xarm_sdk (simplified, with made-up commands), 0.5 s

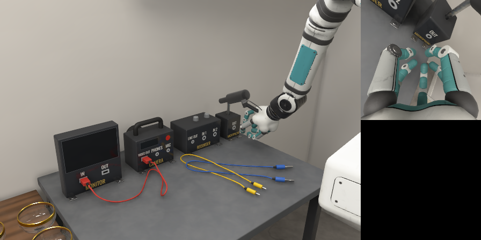R 652 -389 65, 68 -21 -70, -38 -92 -9, 33, tips 0 -31 147, 27 -9 146, 16 23 147, 0 14 146, -13 -9 145. Base. Camera 34 603 573, 66 -65 -38, -70 -71 1
arm.set_servo_cartesian([652.2, -388.6, 65.3, -172.7, -44.8, -27.5])
arm.set_gripper_position(175)
arm.move_thumb(0.0, -30.5, 146.6)
arm.move_index(27.2, -9.2, 146.5)
arm.move_middle(16.4, 23.0, 146.9)
arm.move_ring(0.2, 14.1, 145.6)
arm.move_little(-12.9, -8.7, 145.2)
base.move(0.0, 0.0, 0.0)

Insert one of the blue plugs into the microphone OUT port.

arm.set_servo_cartesian([631.3, -370.5, 73.9, -171.1, -45.7, -47.2])
arm.move_thumb(0.0, -30.7, 146.7)
arm.move_index(27.5, -9.3, 146.5)
arm.move_middle(16.3, 23.0, 146.9)
arm.move_ring(0.2, 13.9, 145.9)
arm.move_little(-12.8, -8.8, 145.2)
base.move(0.1, 0.0, 0.0)
